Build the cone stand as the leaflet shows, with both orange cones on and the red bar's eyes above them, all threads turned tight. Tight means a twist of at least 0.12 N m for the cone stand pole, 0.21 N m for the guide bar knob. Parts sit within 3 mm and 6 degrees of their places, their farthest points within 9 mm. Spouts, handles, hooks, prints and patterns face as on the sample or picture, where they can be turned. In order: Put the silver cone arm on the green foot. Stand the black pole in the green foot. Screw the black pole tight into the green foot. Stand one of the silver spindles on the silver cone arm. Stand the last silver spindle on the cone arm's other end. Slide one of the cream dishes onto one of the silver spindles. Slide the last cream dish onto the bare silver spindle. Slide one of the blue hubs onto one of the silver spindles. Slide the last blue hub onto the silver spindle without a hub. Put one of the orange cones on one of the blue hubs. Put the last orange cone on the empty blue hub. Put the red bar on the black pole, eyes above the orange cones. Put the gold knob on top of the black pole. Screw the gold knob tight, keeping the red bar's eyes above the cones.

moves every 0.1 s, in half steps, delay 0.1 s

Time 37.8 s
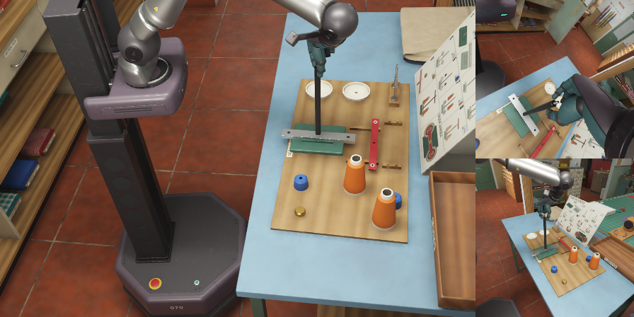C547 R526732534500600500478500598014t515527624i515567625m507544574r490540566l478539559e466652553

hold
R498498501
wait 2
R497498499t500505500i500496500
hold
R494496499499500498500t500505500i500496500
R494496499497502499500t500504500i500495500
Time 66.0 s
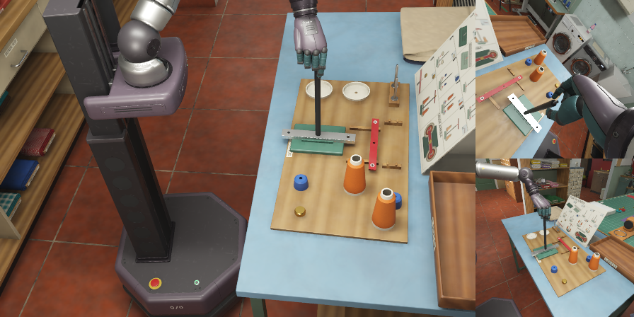C547 R525732534500600502522502402014t516527625i516567626m507543570r490541563l479539557e455673621

R496500498496382498500m500500502r500500502l500500502
R496500498499390498500m499500502
R499500498499396498500
R499496498498402497500r500499501e442418319
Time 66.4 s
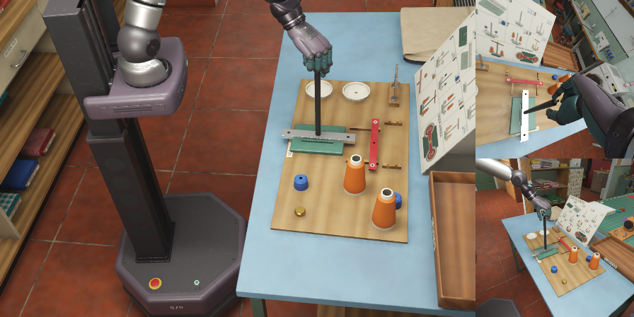C547 R525733534499600501578502438013t515527625i515567626m506543574r490541565l478540559e440646601

R500492500500408496500
R498490501500412496500e480474388
R500490500500406496500e504490415
R500492500500396496500e531504436
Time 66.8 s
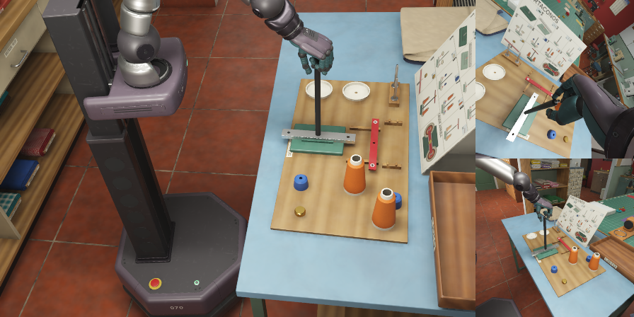C547 R525733534499600500599501486013t515527625i515567626m506543574r490540566l478540559e433635574

R500494500501384497500
R500496500501376497500
R499498498501370497500
R496500498502368499500
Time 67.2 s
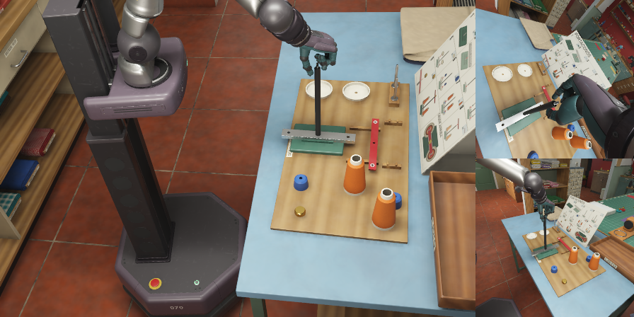C547 R526732534500600499586501550013t515527625i515567626m506543574r490540566l478540559e440637564

R496500498503368501500e596552450
R494500499503368501500
R494502499501368502500
R494502499501368502500
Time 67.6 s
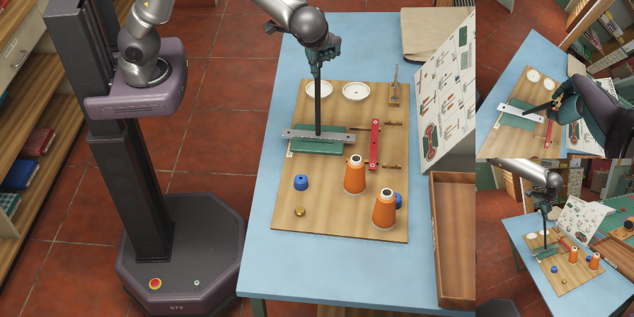C547 R526732534501600500527500596013t515527625i515567626m506543574r490540566l478540559e455644556

R494502499501382502500e567556482
R496500498501406502500
R497500499501436502500
hold
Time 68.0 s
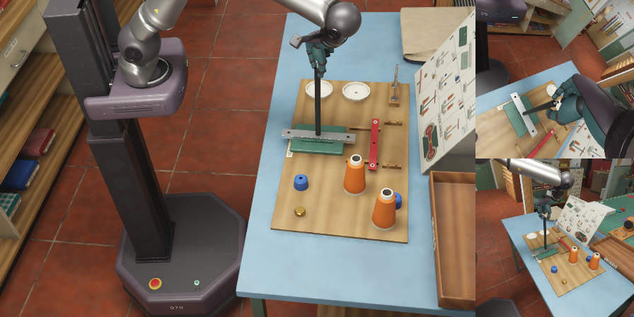C547 R525732534501600501464500593013t515527625i515567626m506543574r490540566l478540559e466653551

hold
hold
hold
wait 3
R497498502
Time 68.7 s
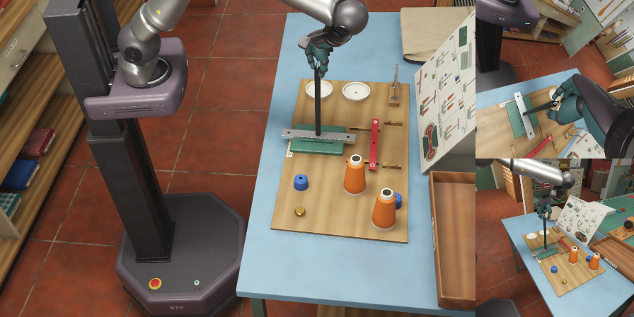C547 R525732534500600501455500589013t515527625i515567626m506543574r490540566l478540559e468655551

hold
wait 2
R497500499t500502500i500497500
Rt500506500i501493500
R499500498497500499500
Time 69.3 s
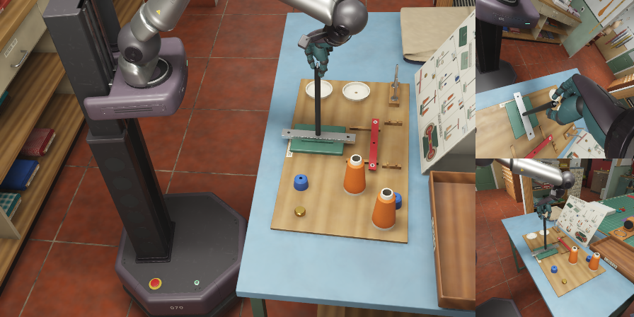C547 R525732534500600501455500589012t515528625i515565626m506543574r490540566l478540559e468655551

Rt500505500i501493500
R500498500498502501500t500500499i501493500
R498498501500520500500t500503499i500495499
R497500499500542500500t501511497i502489496m500500498r500500498l501500499
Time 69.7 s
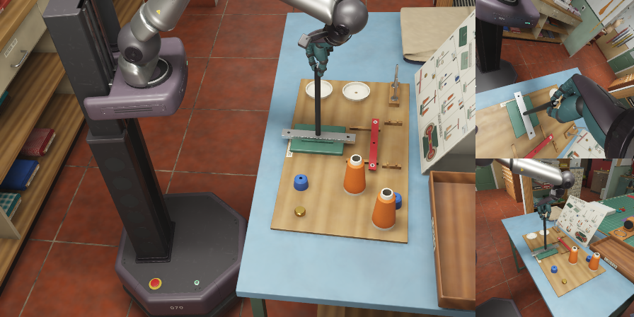C547 R525732534500600500456500590006t515531625i516559627m506543574r490540566l478540559e468655552

R499500498499576498500t501519494i502484493m501500497r500500497l501500497
R499500498500604500500e450458514
R499498498502622499500m500500497r500500497
R499498498502628499500t503516495i503485494m500500497r500500497l500500498
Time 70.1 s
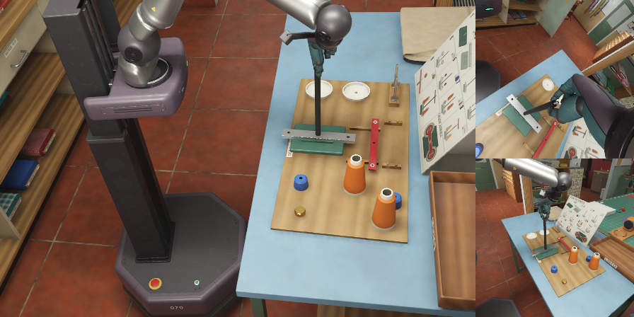C547 R525733534500600499499501600003t514533624i516558626m507543571r490540563l479540556e463650552

R499498498501630497500m500500497l500500498
R499498498499630498500i503484494m500500497r500500497l500501498e414448551
R496498498499632498500
R496498498501630497500t504519494i502482493m500500497r500501497l500501498
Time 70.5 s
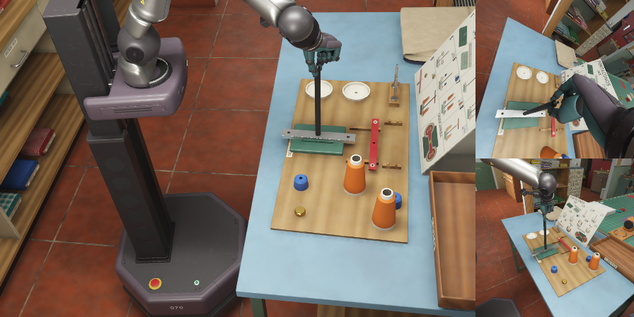C547 R526733534500600499568501573003t514533624i517558626m506544568r490540560l479540554e450641558

R496498498501626497500t505519494m500500497l500501498
R496498498499620498500m500500497r500501498l500501498
R496500498499612498500t505518494m500501497r500501498l500501498e451490561
R496500498499602498500
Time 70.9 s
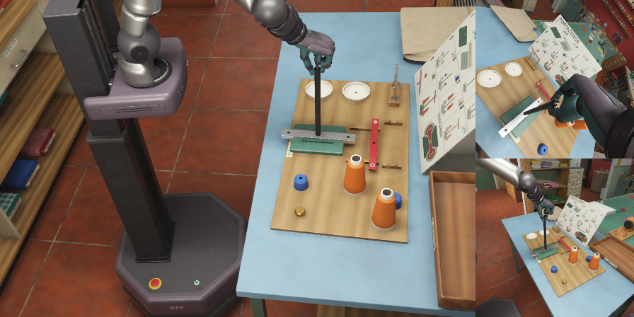C547 R525733534499600500600501509002t514534624i516559626m506544565r490541557l478542552e436635567

R497500499499594498500
R497500499498594501500t505517494r500502499e527542643
R497500499498598501500
R497498499496604500500
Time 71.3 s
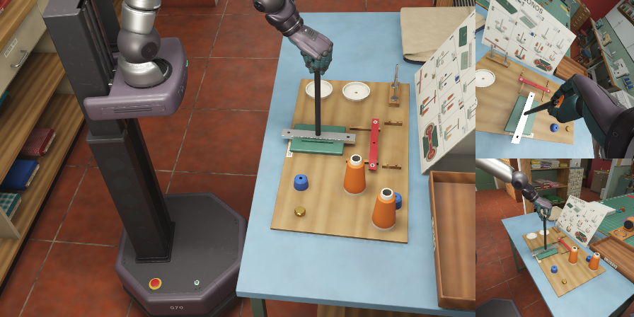C547 R525733534500600502589501454003t515534624i516559626m507545563r490542556l478542551e434637581

R497496499496608500500
R497496499496612500500
R497498499497618499500
R497498499498624501500e599668580
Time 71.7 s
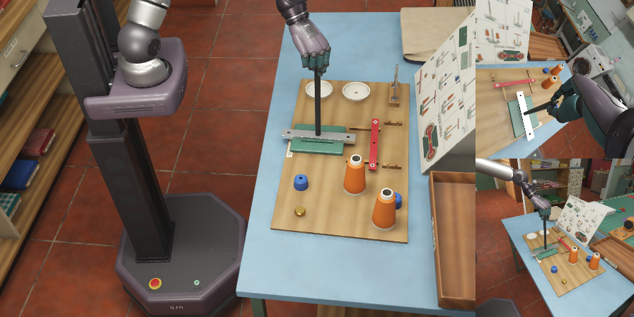C547 R525733534500600501545501411003t516534624i516559626m507545563r490543555l478542551e445657613

R497498499498630501500
R497498499498632501500
R497498499500632500500
R497498499501628502500e601566431
